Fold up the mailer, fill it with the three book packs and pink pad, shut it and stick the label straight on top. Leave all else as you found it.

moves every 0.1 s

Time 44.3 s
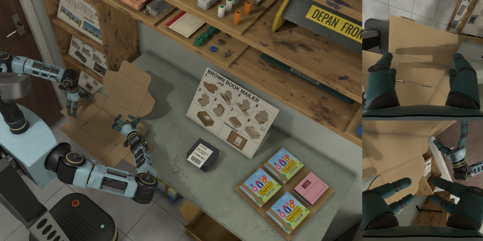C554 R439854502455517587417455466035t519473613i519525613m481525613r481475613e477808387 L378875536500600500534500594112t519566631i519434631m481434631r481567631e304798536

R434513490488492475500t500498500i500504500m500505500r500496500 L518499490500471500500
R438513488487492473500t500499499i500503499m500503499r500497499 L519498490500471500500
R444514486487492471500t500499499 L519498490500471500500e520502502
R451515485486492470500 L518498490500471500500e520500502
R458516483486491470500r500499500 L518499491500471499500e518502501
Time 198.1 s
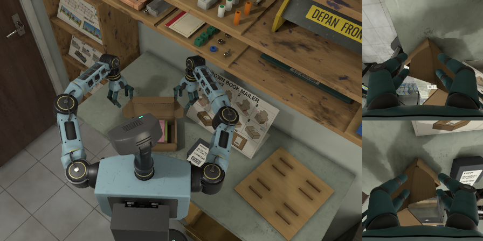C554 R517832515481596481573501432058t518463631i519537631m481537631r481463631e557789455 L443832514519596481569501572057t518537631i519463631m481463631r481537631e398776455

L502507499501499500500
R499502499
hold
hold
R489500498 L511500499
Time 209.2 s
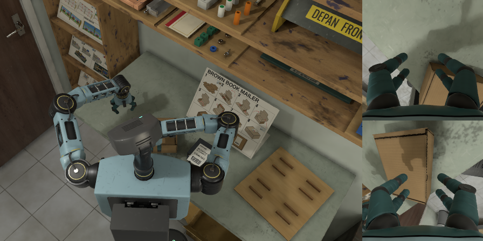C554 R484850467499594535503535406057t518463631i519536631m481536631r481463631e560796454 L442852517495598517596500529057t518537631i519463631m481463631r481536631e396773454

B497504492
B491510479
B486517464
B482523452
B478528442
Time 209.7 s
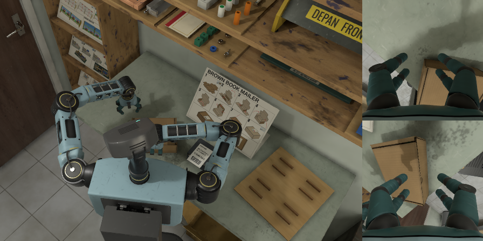C554 R487850461502594535493535406057t518463631i519536631m481536631r481463631e561796440 L450852515497598517598500519057t518537631i519463631m481463631r481536631e397773456

B475533434
B474535429
B473536427
B474535429
B475533433
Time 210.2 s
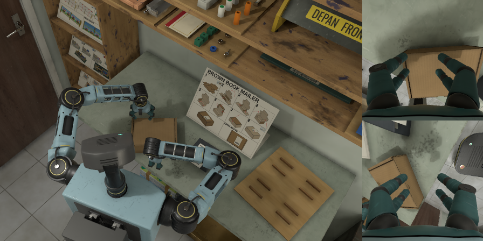C554 R489850444512594533469535412057t518463631i519536631m481536631r481463631e556796403 L468852505501598517600500493057t518537631i519463631m481463631r481536631e402773463

B478529440
B481524449
B486519461
B490512475
L501500499 B496505489
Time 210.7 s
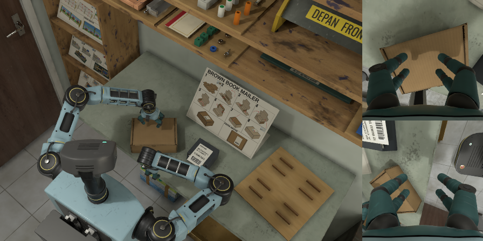C554 R488850432517594530454535418057t518463631i519536631m481536631r481463631e547796381 L478852497504598517597500475057t518537631i519463631m481463631r481536631e407774466

hold
hold
hold
hold
hold
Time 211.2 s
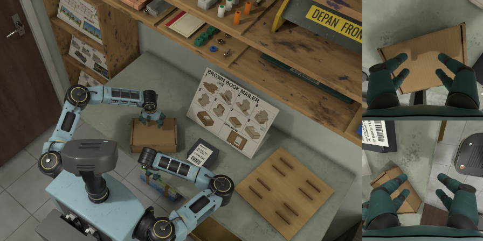C554 R489850432517594530454535419057t518463631i519536631m481536631r481463631e547796381 L479852497504598517597500475057t518537631i519463631m481463631r481536631e407773466

hold
hold
hold
Re500492501
Re500473503
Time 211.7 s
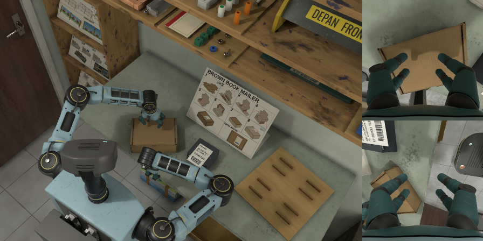C554 R489850432517594530454535418057t518463631i519536631m481536631r481463631e547796381 L479852497504598517597500475057t518537631i519463631m481463631r481536631e407773466

Re497456505
Re494447505
Re490444504
Re485443503
R500498499e480443502
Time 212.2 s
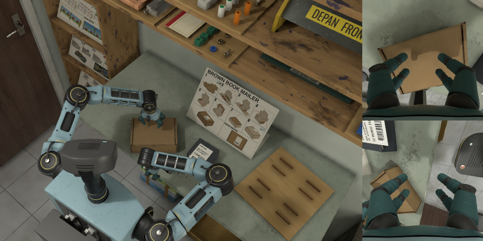C554 R489850432517594531454535419057t518463631i519536631m481536631r481463631e544776383 L479852497504598517597500475057t518537631i519463631m481463631r481536631e407773466

R505496500500496505500t500512500i500488500m500488500r500512500e493456489 L497499499t500488500i500512500m500512500r500489500
R513493501501489515500e520480466 L494499499499498499500t500493500i500510499m500510499r500490499
R521490502504484523500t500511500i500489500m500489500r500512500e542504445 L491499499498497498500t500497500i500503500m500503500r500496500
R526490503508483529500t500507498i500489498m500490498r500511498e549520432 L491498498497496498500t500496500i500505500m500505500r500495500
R527492502512484531500t500503500i500497500m500497500r500503500e545533428 L490498498497496498500t500489498i500515497m500515497r500485497
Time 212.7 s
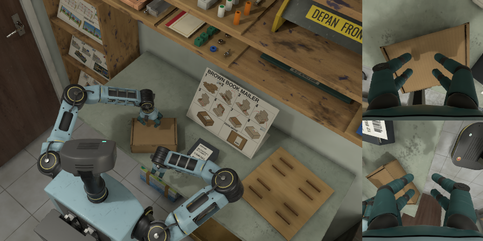C554 R493848433493594534459528413031t518476631i519524631m481524631r481476631e552768369 L476852497506599515597498478042t518529631i519471631m481471631r481528631e404773467

R525493502516487531500t500508498i500488497m500488497r500512497 L489498498497496498500t500496500i500504500m500504500r500497500
R524496501520492530500t500499501i500501501m500501501r500499501 L488499499497496498500t500493498i500511497m500511497r500489497
R524499500525497527500i500503501 L487499499497496498500t500503501i500496501m500496501r500505501
R524502499528503524500r500495501 L487499500497496498500
R524504499530508520500 L487499500497496498500i500494502m500494502r500506502
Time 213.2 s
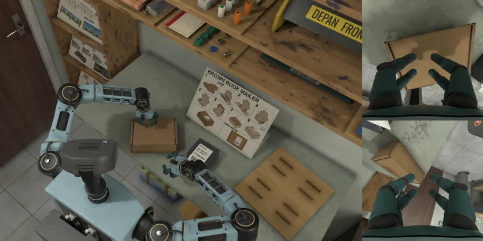C554 R502846435452569554457535417028t518477631i519522631m481522631r481478631e563784341 L472852496508599511598494483029t518524631i519478630m481478630r481522630e398773467

R524506498530513515500 L488499499497497498500
R522508498530517510500e497518470 L488499499497496498500e493502500
R519510498529520505500e498512484 L488499499497496498500e489502500
R518511498527524499500e498514496 L488500500498496498500
R519514499522529493500e499520502 L488500500498497498500
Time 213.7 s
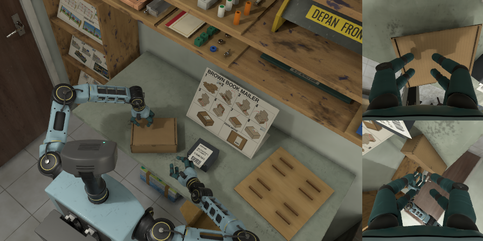C554 R511848436460532586435556449030t518477631i519523631m481523631r481477631e563793328 L468851496511599508599490489034t518525631i519475631m481475631r481525631e393774467

R518518499515531486500e499524512 L487499500497496498500
R516520500507531481500e499525522 L488499499497496498500
R513521501501530477500e498525534 L488499500497496498500
R510521502495528474500 L488499500497496498500
R508520503491526473500 L487499500497496498500
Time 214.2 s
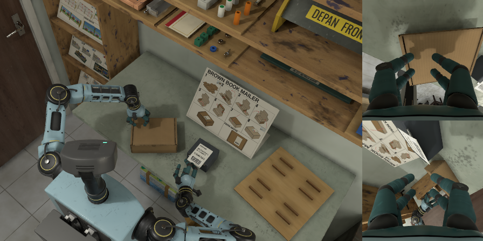C554 R520855437506524597439578485030t518477631i519523631m481523631r481477631e562802337 L463851496513599505599487495034t518525631i519475631m481475631r481525631e387774467

R506519505488523472500 L488499499497496498500
R504518506484520473500 L488499499497497498500
R502517507481518473500 L488499499497497498500
R501516507480518473500 L488499499497496498500
R500514506482515477500e478514548 L489499499
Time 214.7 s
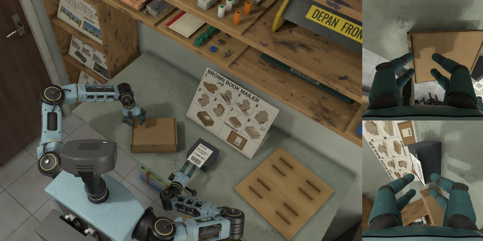C554 R524863439545533583469593480030t518477631i519523631m481523631r481477631e557810357 L458851496516599502599484501034t518525631i519475631m481475631r481525631e381775466

R498508504488510485500 L493500499498498499500
hold
hold
hold
hold
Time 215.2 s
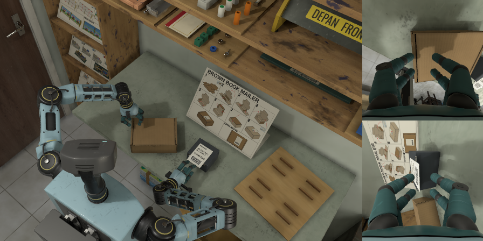C554 R524865440557534575480594472030t518477631i519523631m481523631r481477631e553813365 L456851496517599500598483503034t518525631i519475631m481475631r481525631e380775466

hold
hold
R499500500
R499499500
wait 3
R506500507
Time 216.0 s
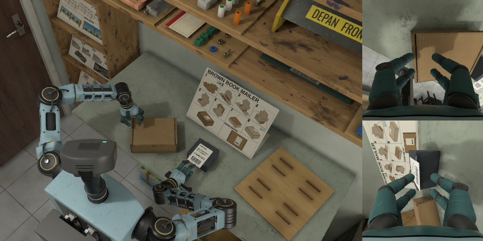C554 R524865440556534575480594472030t518477631i519523631m481523631r481477631e553813365 L456851496517599500598483503034t518525631i519475631m481475631r481525631e380775466

R512500514
R517500520
R517500520 L500499499
R512500514
hold
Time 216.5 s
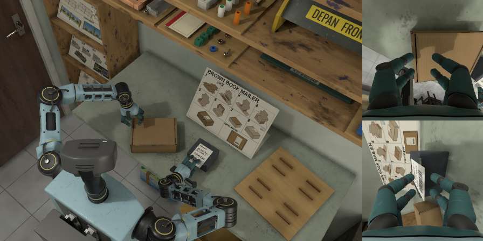C554 R529866448556534575480594472030t518477631i519523631m481523631r481477631e553811366 L457851496517599500598483503034t518525631i519475631m481475631r481525631e380775466

hold
hold
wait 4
R501500498
hold
hold
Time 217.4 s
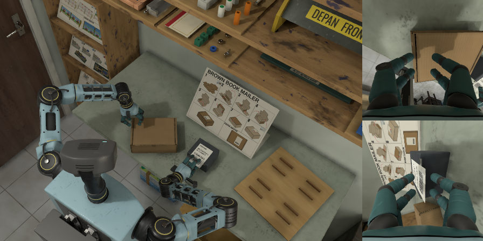C554 R530866448556534575480594473030t518477631i519523631m481523631r481477631e553811366 L457851496517599500598483503034t518525631i519475631m481475631r481525631e380775466

R500499499
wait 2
Rt500506500i500494500m500495500r500505500
hold
Rt500506500i500494500m500495500r500505500
Rt500506500i500494500m500495500r500505500
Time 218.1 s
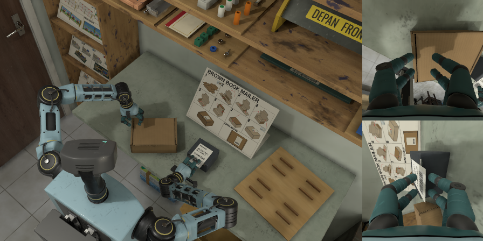C554 R530866448556534575480594472019t518483631i519518631m481518631r481482631e553811366 L457851496517599500598483503034t518525631i519475631m481475631r481525631e380775466

Rt500506500i500494500m500495500r500505500
Rt500506500i500494500m500495500r500505500
Rt500506500i500494500m500495500r500505500
Rt500506500i500494500m500495500r500505500
Rt500506500i500494500m500495500r500505500
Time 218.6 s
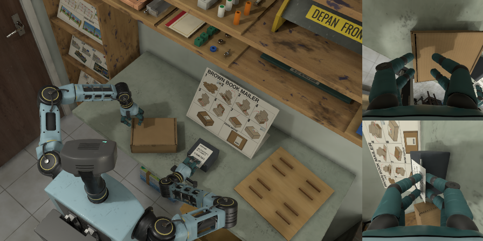C554 R530866448556534575480594472001t518492632i519509631m481511631r481489631e553811366 L457851496517599500598483503034t518525631i519475631m481475631r481525631e380775466

Ri500495500m500495500r500505500
Rt500501499i500499499m500495500r500505500
Rt500504498i500495498m500498499r500502499
R499497499t500507497i500490496m500494497r500506497
R498490497t500510495i500486493m500489494r500510494
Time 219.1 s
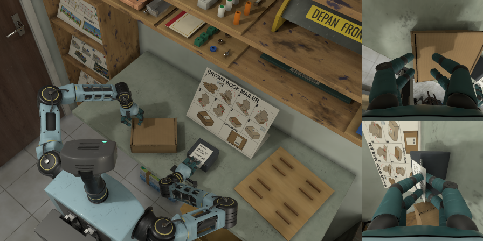C554 R530865448556534575480594472000t518494632i519507632m481507631r481493631e553811366 L457851496517599500598483503034t518525631i519475631m481475631r481525631e380775466

R498482497t500511495i500485493m500488494r500511494
R499475498
R497466503500496500500
R494458513500489500500r500509496
R486456524500483500500e508471498
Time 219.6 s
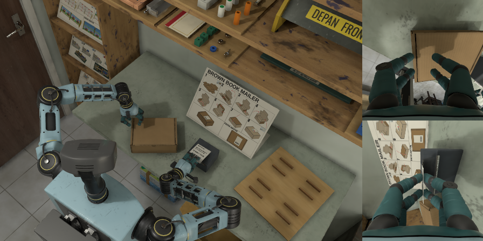C554 R529855449553535578481594471000t518495631i519506631m481506630r481494630e556806364 L456851496517599500598483503034t518525631i519475631m481475631r481525631e380775466

R476461532501479500500e504472505
R467470536501478500500
R459480538500479500500
R454489538500480500500
R451497537500481500500
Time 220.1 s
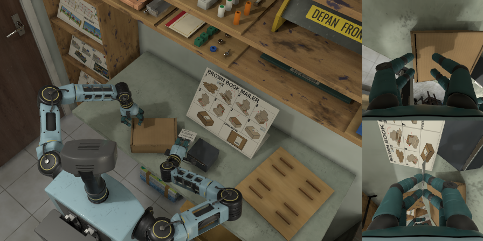C554 R515843464529534589490594467000t518495631i519506631m481506630r481494630e555798370 L457851496517599500598483503034t518525631i519475631m481475631r481525631e380776466

R449502535500481500500
R448506533500482501500
R448509531500482501500
R447511530500482501500e475505529
R455510523501485500500
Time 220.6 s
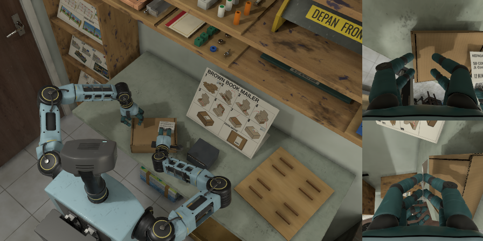C554 R493845479505535594498594465000t518495631i519506631m481506630r481494630e546799382 L456851496517599500598483503034t518525631i519475631m481475631r481525631e380775466

R471506513501490500500
hold
hold
hold
hold
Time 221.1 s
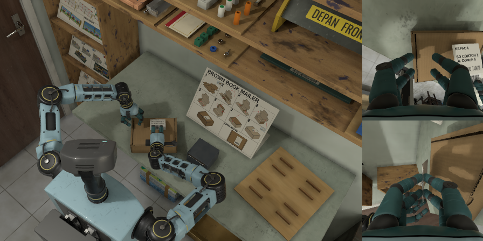C554 R485847482497534594501594466000t518495631i519506631m481506630r481494630e542800385 L456851496517599500598483503034t518525631i519475631m481475631r481525631e380775466

R500507499
R500514499499500500500
R501519498496500500500
R501519496492501500500
R501518495483501500500
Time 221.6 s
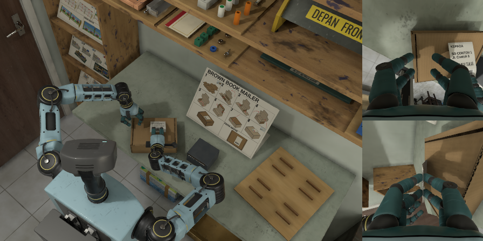C554 R486853482497537593501593463000t518495631i519506631m481506630r481494630e541802386 L456851496517599500598483503034t518525631i519475631m481475631r481525631e380775466

R500516495475500500500 L500499498
R500514495469500499500
R499511495469500500500
R499506496477500500500
hold
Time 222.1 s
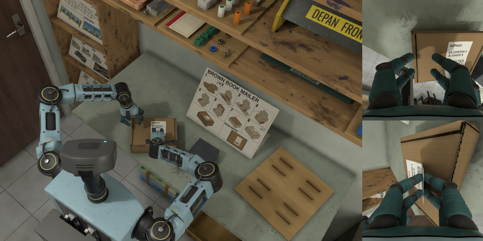C554 R486860481498568573502573432000t518495631i519506631m481506630r481494630e537790391 L456851496517599500598483503034t518525631i519475631m481475631r481525631e380775466

hold
hold
hold
hold
R500497499t500506498i500491496m500494498r500506498
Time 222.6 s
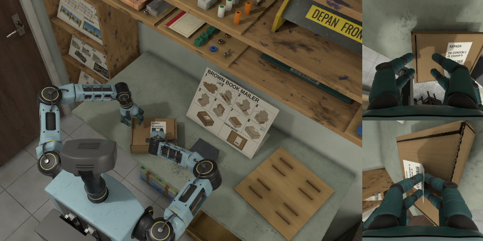C554 R486860480498572570502570428000t518495631i519506631m481506630r481494630e536788392 L456851496517599500598483503034t518525631i519475631m481475631r481525631e380775466

R500496500t500501500i500498500m500499500r500501500
R500495501t500498500i500502500m500502500r500498500
R500495501t500496500i500504500m500503500r500496500
R500495502t500491499i500509499m500508499r500492499
R500495502t500482499i500520499m500518500r500482500
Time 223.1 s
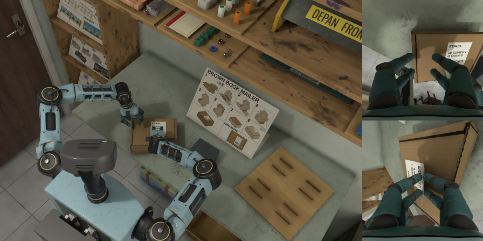C554 R485858481498572570502570428004t518490631i519510631m481510631r481490630e535787392 L456851496517599500598483503034t518525631i519475631m481475631r481525631e380775466

R500495502i500521498m500515500r500486500
R501495501t500491500i500518498
R501496501i500512498r500496500
R501495500i500507499
R501495500i500504500
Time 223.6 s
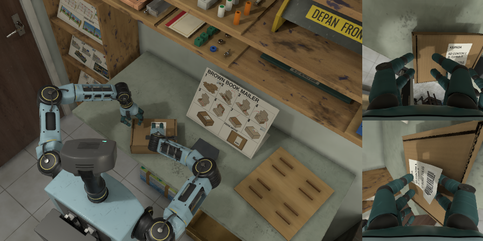C554 R485857483498572570502570428040t518475631i519532629m481525631r481475631e535787393 L456851496517599500598483503034t518525631i519475631m481475631r481525631e380775466

R500495500i500501501
Ri500499501
Ri500494501
Ri500493501
Ri500494501
